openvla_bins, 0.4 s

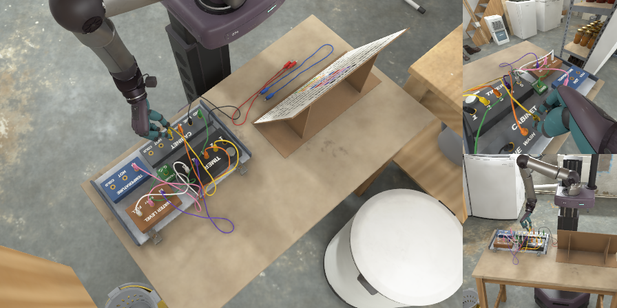R -191 -60 1216, 62 34 71, -33 93 -16, 2, tips 12 31 125, 17 52 126, 7 44 68, -10 42 60, -22 40 55. Base. Camera 1149, -5 -38 -92

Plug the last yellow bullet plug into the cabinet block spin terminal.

127 128 129 128 128 128 0 128 128 128 128 128 128 128 128 128 128 128 128 128 128 128 128 128 128
